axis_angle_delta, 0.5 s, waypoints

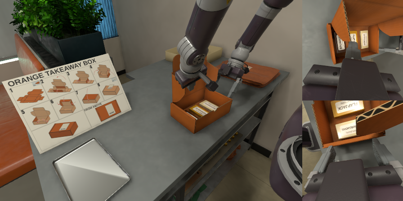R 478 -206 79, 0 49 -87, 100 -4 -2, 93. L 479 10 182, 39 -43 -81, -25 -90 35, 0. Base. Camera 90 428 498, 71 -43 -56, -55 -83 -7

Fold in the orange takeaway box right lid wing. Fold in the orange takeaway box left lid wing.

right position: 0.0 0.0 -0.6; rotation: -0.26 -0.92 0.30 1.2; gripper: 9.4
left position: -0.3 -1.3 3.7; rotation: 0.79 0.08 -0.60 20.4
base: 0.0 0.0 0.0
